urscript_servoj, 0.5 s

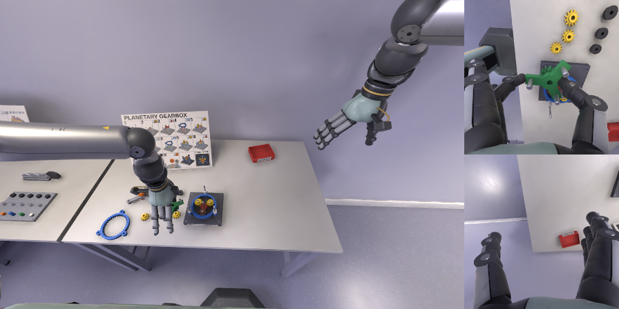R joints 142 41 -138 100 -75 34 47, 528 -326 397, 0 0 -100, 0 100 0, 126, tips 0 -75 145, 23 74 147, 0 74 147, -23 74 147. L joints 99 48 -117 122 -70 -3 -20, 420 233 150, -3 0 -100, 100 -3 -3, 48, tips 0 34 145, 23 -88 141, 0 -31 147, -23 -78 145. Torso joints 869. Base. Camera 135 2 745, 68 2 -73, 2 -100 0
servoj([2.4776, 0.7208, -2.4048, 1.7431, -1.3161, 0.5988, 0.8206]) # right
rq_move(0) # right
set_thumb([0.000, -0.075, 0.145]) # right
set_index([0.023, 0.074, 0.147]) # right
set_middle([0.000, 0.074, 0.147]) # right
set_ring([-0.023, 0.074, 0.147]) # right
servoj([1.7355, 0.8383, -2.0389, 2.1216, -1.2277, -0.0599, -0.3530]) # left
rq_move(159) # left
set_thumb([0.000, 0.034, 0.145]) # left
set_index([0.023, -0.088, 0.141]) # left
set_middle([0.000, -0.031, 0.147]) # left
set_ring([-0.023, -0.078, 0.145]) # left
set_torso([0.869])
set_base([0.000, 0.000, 0.0000])

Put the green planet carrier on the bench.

servoj([2.4750, 0.7185, -2.4058, 1.7386, -1.3152, 0.5992, 0.8185]) # right
servoj([1.5504, 0.9933, -2.1335, 2.0551, -1.0659, -0.2468, -0.5816]) # left
rq_move(188) # left
set_thumb([0.000, 0.026, 0.143]) # left
set_index([0.023, -0.089, 0.140]) # left
set_middle([0.000, -0.018, 0.144]) # left
set_base([0.000, 0.000, -0.0001])
